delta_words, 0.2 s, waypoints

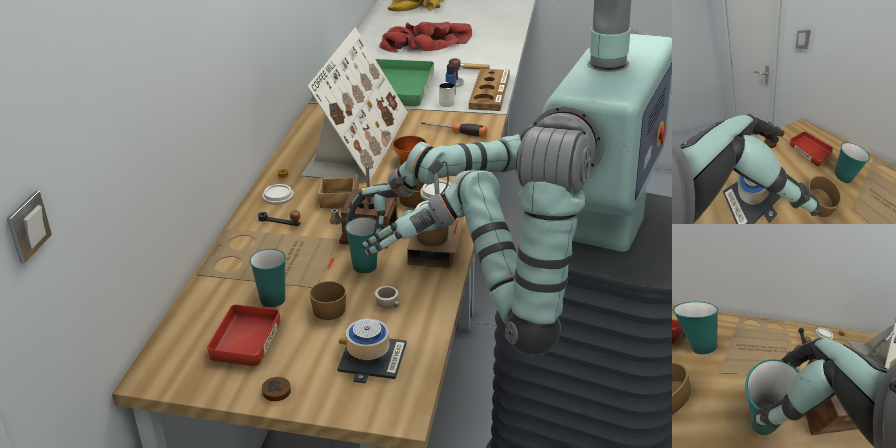R -8 1071 1673, -35 87 -36, -71 0 70, 68, tips 13 0 105, 18 80 106, 3 80 105. L 28 960 1457, -63 62 46, 62 5 79, 81, tips 13 10 103, 18 -89 104, 3 -89 105. Base. Camera 1182, -3 54 84, 100 6 0

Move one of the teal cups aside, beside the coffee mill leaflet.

R right 1 up 12 away 2 close 16t500510501i500492501m500497500 L right 0 tipaway 0 B500500500
